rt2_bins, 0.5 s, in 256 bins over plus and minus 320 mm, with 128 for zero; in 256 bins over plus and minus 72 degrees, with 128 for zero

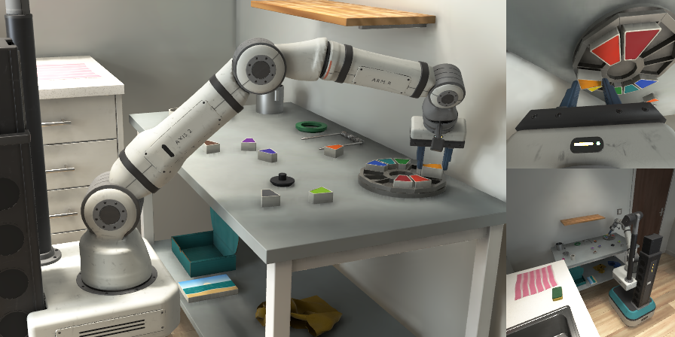R 746 -121 55, 28 41 -87, -83 55 -1, 43. Base. Camera -192 -1280 498, 38 87 -31, 92 -40 1

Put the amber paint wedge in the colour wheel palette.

0 128 128 124 128 128 128 169 128 128 128
